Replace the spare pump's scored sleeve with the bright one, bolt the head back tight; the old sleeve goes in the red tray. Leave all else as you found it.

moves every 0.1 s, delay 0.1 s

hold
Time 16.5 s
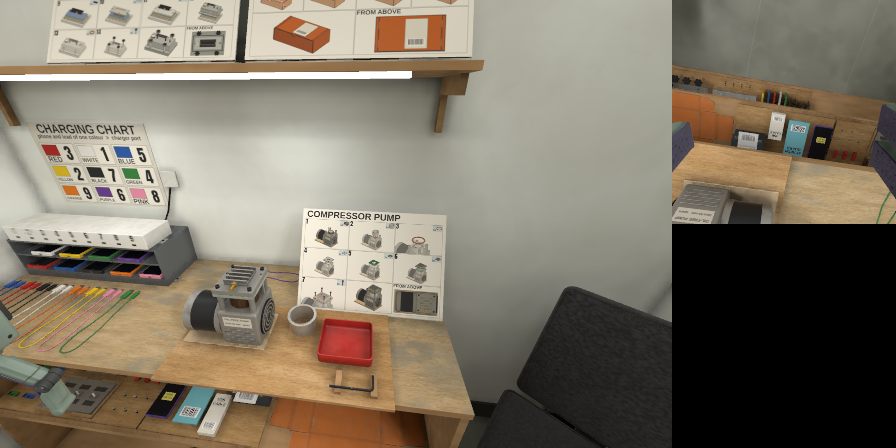C527 R399582294500600500400500495120e420550211 E497527

Re497505501
Re494512502
hold
Re497506502
hold
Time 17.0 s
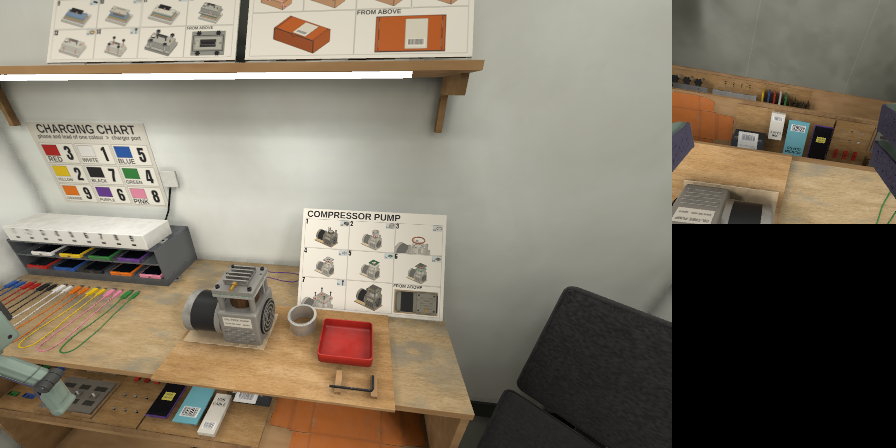C527 R399582294500600500400500495120e418554212 E497527

hold
hold
B500502499
B499507498
B498513497
B496519495
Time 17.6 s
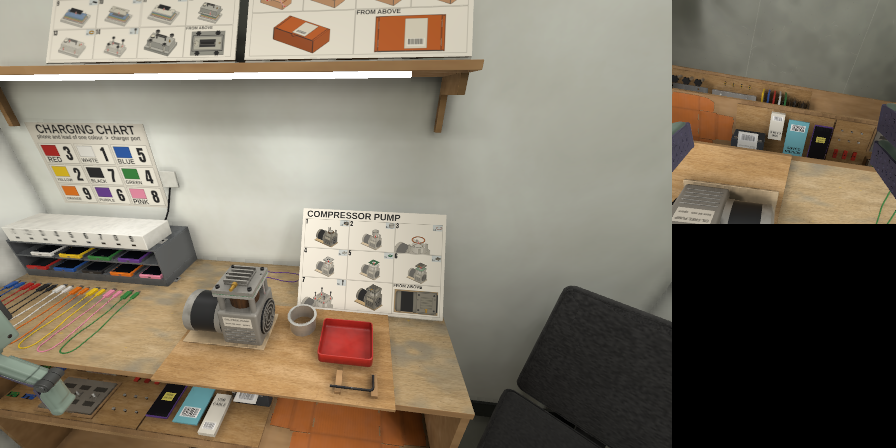C527 R399582294500600500400500495120e416554212 E497527

B495524493
B495528492
B495533491
B494536491
B493539490
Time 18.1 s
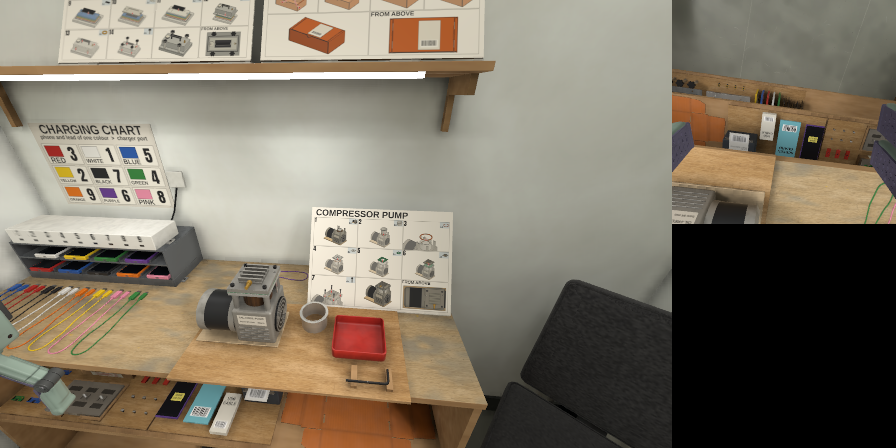C527 R399582294500600500400500495120e416554212 E497527

B493541489
B493543488
B493543488
B493542488
B493540489
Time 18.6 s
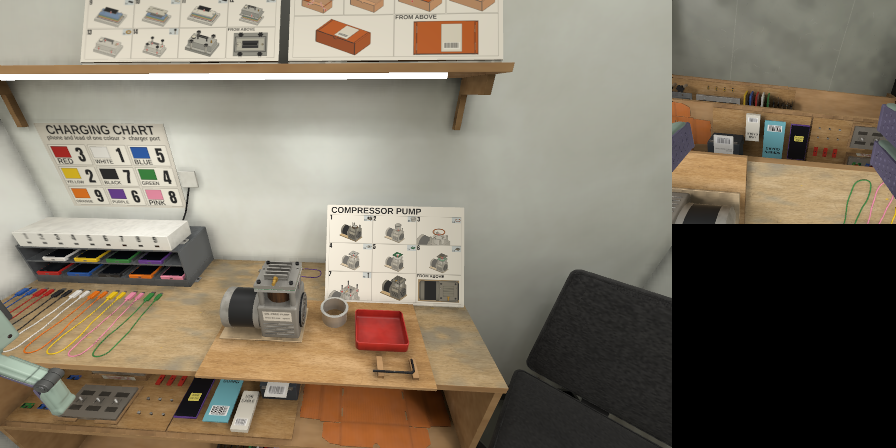C527 R399582294500600500400500495120e416554212 E497527

B493538489
B494535490
B495532491
B495528493
B496522494
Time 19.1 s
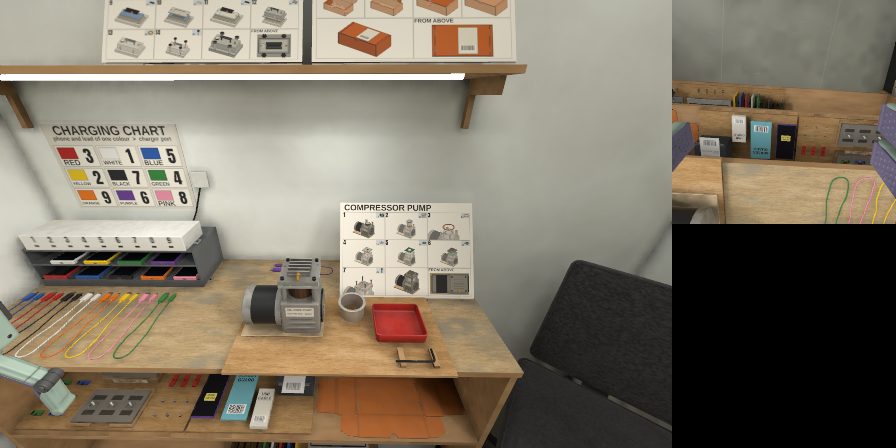C527 R399582294500600500400500495120e418554212 E497527

B497518495
B498512497
B499506499
hold
hold
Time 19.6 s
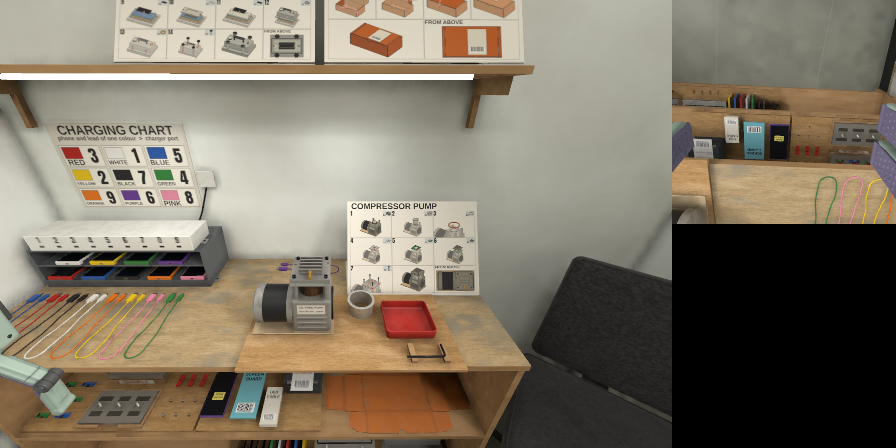C527 R399582294500600500400500495120e418554212 E497527

hold
hold
E498503
E489519
E476543
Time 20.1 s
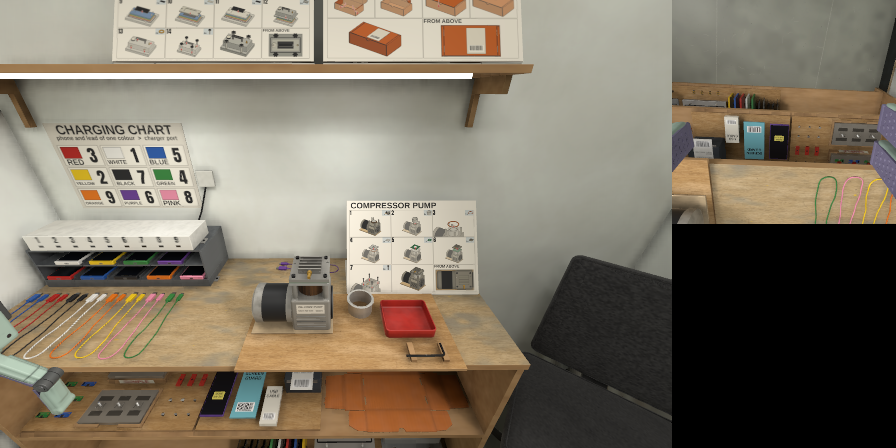C528 R398581293500600500400500493120e418554211 E497528

E467561
E468558
hold
hold
hold
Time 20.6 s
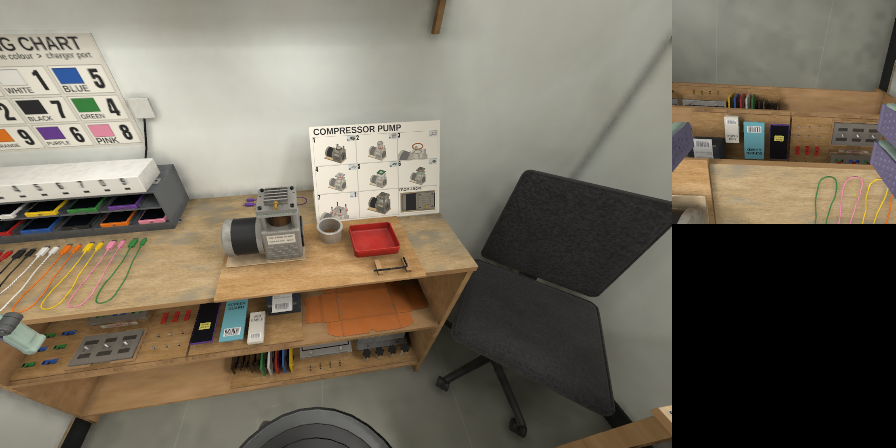C543 R391577282500600500402500480120e421549203 E489542

hold
hold
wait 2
R496498510501496507500e505487501
R492496521502491516500e503486505
R489493534506488525500e498492509
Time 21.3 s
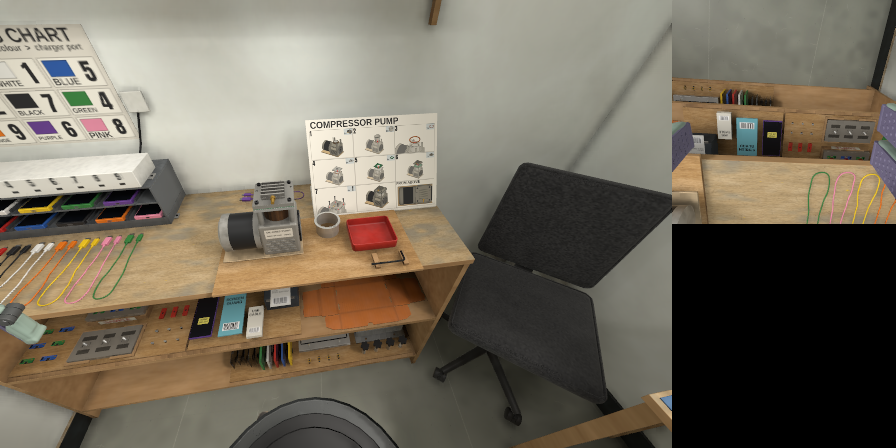C543 R389576286489599501404490474120e422545204 E489542

R485491545511486532500e494497513
R484487555518486535500e492500515
R486483561524489535500
R490480562529492532500
R495479560532496527500e490506515
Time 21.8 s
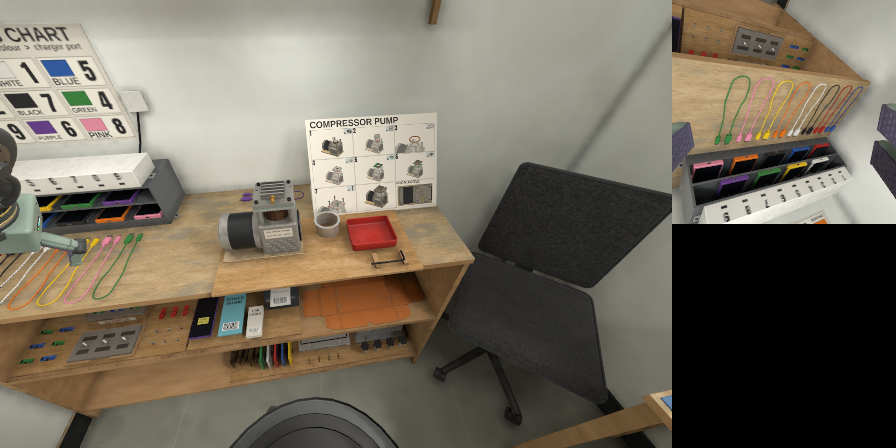C543 R381567317430567525435454439120e418544213 E489542

R501478560534499522500e487512518
R506479557533503518500e484520520
R511479555532507516500e483526520
R516480551529511514500e484530519
R521481549525516515500e486533517
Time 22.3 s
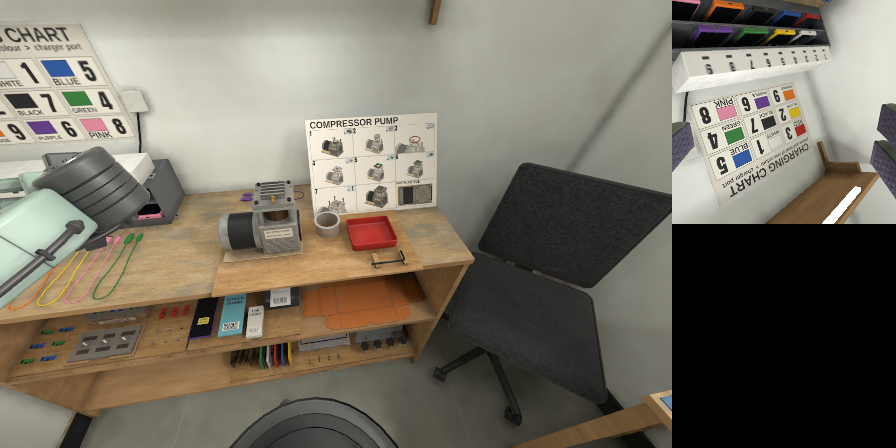C543 R385557344420524555440473425120e410554224 E489542

R525482547523519516500e487538514
R531483542518523518500e491537509
R537485536513526521460e494539502
R544488530509528525460e497535496
R548492524505528525460e499528493
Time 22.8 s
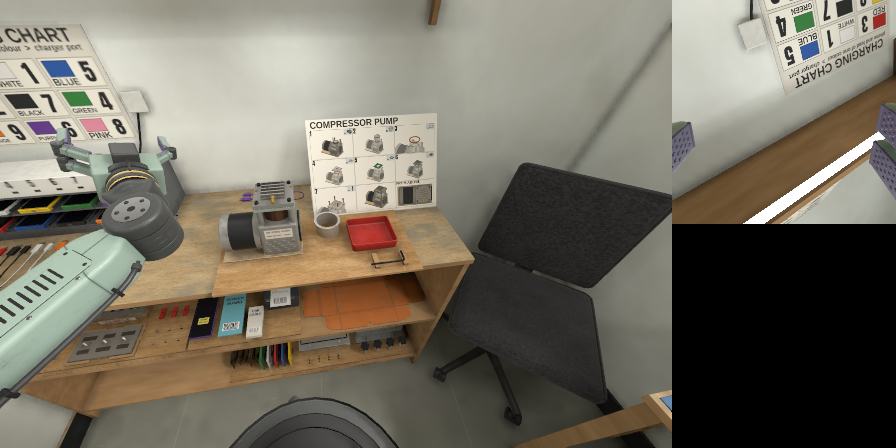C543 R405548367456478587421465450110e405572228 E489542

R553495518501529526460e501520492
R556498513498530526460
R557502507495529523460
R560504503493530522460
R561506499491530520460
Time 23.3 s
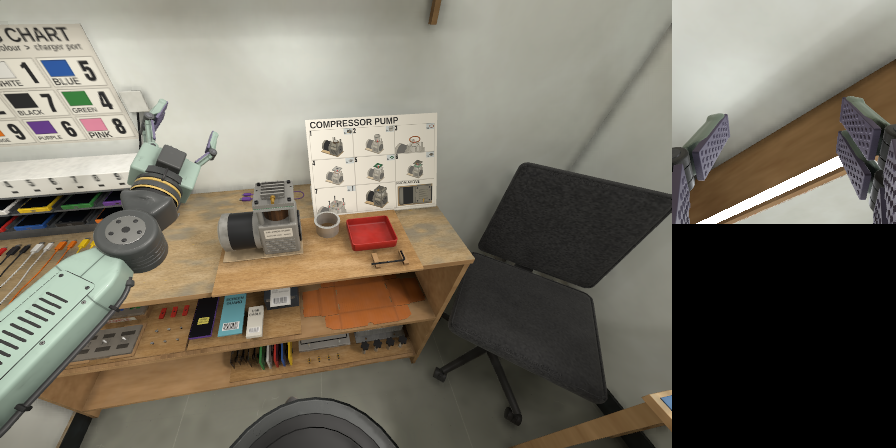C543 R433547372510477597427433491070e406576226 E489542

R560508495490531519460
R559510491489532518463
R559512488489533517500
R557513485490534517500e496488531
R556514481491536517500
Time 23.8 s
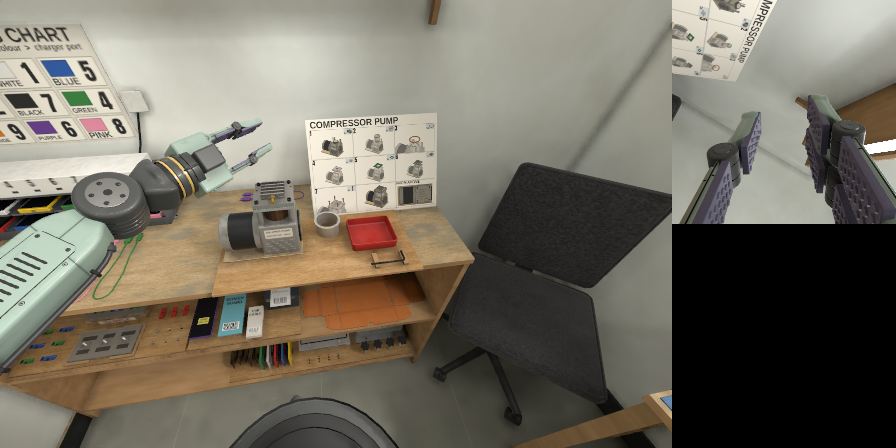C543 R467554366570510571467416544024e404567235 E489542

R551516478493537518500
R551517475496540519500
R547519473499542520500
R542522473503545521500
R538525473506548520500
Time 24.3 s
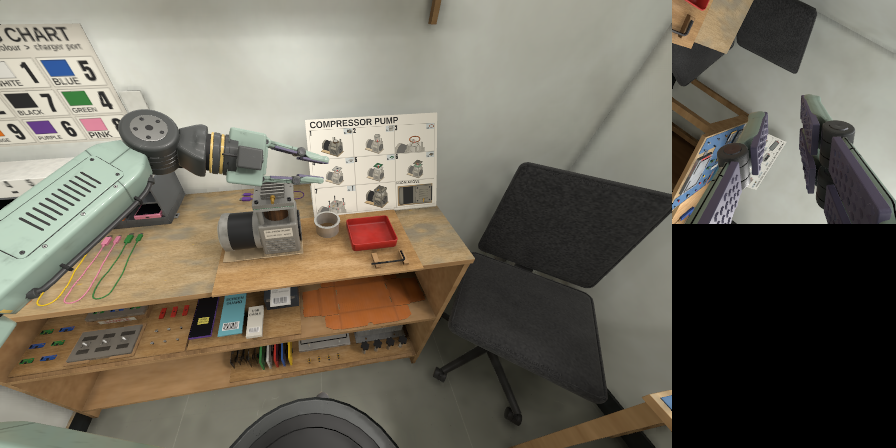C543 R492564353590543506536418544024e406562264 E489542

R533529475508548518500
R531536479511550517500
R528540484513549515500e534497568
R527545490516549514500e539497563
R527548498519547513500
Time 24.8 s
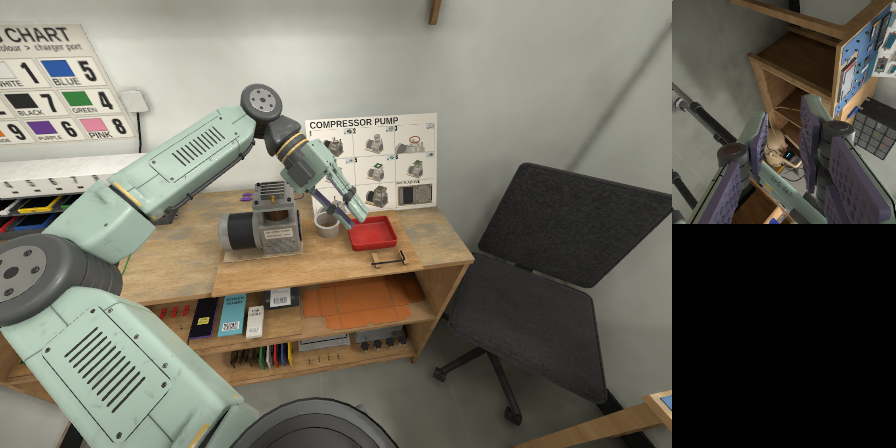C543 R506583344557569454569430481024e421561300 E489542

R529550506523544512500
R530549514526540510500
R531547520527536509500
R531543524527530508500
R529537525526525506500
